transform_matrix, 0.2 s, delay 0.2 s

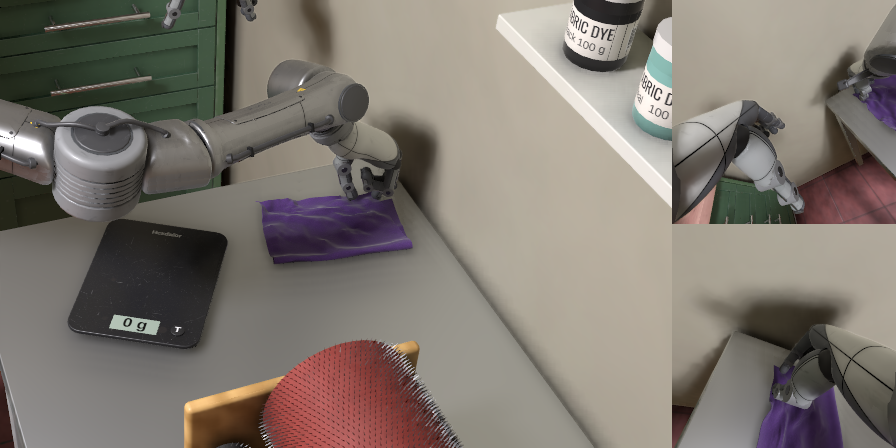R 816 -374 16, 3 6 -100, 94 -33 1, 9, tips 16 33 134, 17 70 135, 7 47 80, -11 43 71. L 664 -133 205, 0 0 -100, -100 0 0, 104, tips 9 10 133, 25 -112 135, 6 -113 135, -11 -113 131. Camera 122 -1441 1047, 39 65 -65, 89 -45 9
right matrix: 0.327 0.944 0.031 0.816 0.942 -0.328 0.063 -0.374 0.070 0.009 -0.998 0.016; gripper: 0.009; thumb: 0.016 0.033 0.134; index: 0.017 0.070 0.135; middle: 0.007 0.047 0.080; ring: -0.011 0.043 0.071
left matrix: 0.001 -1.000 -0.001 0.664 -1.000 -0.001 0.002 -0.133 -0.002 0.001 -1.000 0.205; gripper: 0.104; thumb: 0.009 0.010 0.133; index: 0.025 -0.112 0.135; middle: 0.006 -0.113 0.135; ring: -0.011 -0.113 0.131

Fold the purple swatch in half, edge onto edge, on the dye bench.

right matrix: 0.327 0.944 0.028 0.816 0.942 -0.329 0.063 -0.374 0.069 0.006 -0.998 0.012; gripper: 0.000; thumb: 0.019 0.053 0.128; index: 0.020 0.049 0.129; middle: 0.007 0.047 0.075; ring: -0.011 0.043 0.066
